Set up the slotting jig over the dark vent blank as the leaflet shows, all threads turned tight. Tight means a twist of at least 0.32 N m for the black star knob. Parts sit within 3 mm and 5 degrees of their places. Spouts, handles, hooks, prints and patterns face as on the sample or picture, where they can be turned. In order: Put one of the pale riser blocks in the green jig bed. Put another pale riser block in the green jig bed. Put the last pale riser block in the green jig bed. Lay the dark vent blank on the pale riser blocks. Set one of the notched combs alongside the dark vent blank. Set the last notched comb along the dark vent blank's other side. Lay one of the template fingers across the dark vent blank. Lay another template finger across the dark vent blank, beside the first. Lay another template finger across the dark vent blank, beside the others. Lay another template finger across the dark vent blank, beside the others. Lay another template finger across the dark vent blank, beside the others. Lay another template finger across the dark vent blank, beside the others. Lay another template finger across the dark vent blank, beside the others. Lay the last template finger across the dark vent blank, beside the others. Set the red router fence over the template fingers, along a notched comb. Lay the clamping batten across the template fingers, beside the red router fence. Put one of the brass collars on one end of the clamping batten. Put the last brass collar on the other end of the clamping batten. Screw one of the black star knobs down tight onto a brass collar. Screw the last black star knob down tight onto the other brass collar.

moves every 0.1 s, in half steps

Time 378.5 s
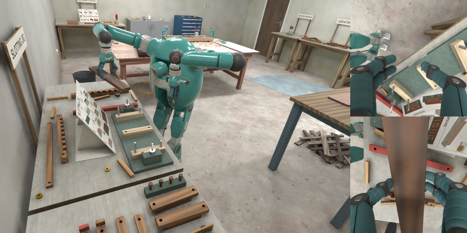C530 R407618567499600498424498435054t500465645i512536647m488536647e380562637 L508625509500600500473500404046t500532646i512469646m488469647e584567509

R511484492500516500500
R506492497500508500500
hold
L500500500
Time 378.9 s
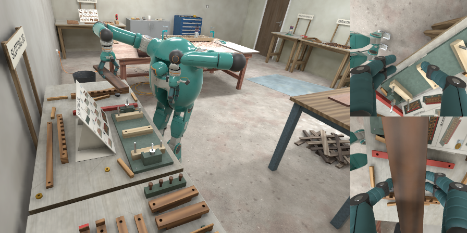C530 R409616566499600499419498441054t500465645i512536647m488536647e381561635 L508625509500600500473500404046t500532646i512469646m488469647e584567509

R499498502500500500500
hold
R500498500 B501500506
B502498517
B503497530
